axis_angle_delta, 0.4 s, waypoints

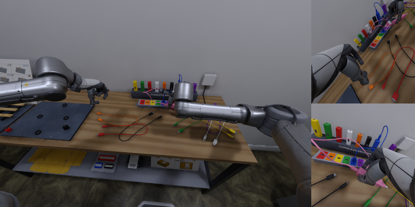R 640 -37 89, 7 27 -96, 96 -26 0, 10, tips 16 32 134, 17 67 135, 7 49 68, -11 47 60. L 554 317 175, 0 0 -100, -91 42 0, 13, tips 16 -30 122, 18 -72 124, 7 -47 80, -10 -43 71. Base. Head 4 42. Camera 139 8 557, 74 5 -68, 7 -100 0

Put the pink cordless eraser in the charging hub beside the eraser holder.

right position: -1.1 -3.2 4.0; rotation: 0.45 0.01 0.89 4.0; gripper: 0.0; thumb: 0.1 1.3 -0.3; index: 0.2 -1.2 -0.3; middle: 0.0 0.0 0.0; ring: 0.0 0.0 0.0
left position: 0.0 0.0 0.0; gripper: 1.4; thumb: 0.0 0.1 0.0; index: -0.1 0.0 0.0; middle: 0.0 0.0 0.0; ring: 0.0 0.0 0.0
base: 0.0 0.0 0.0
head: -0.1 0.0
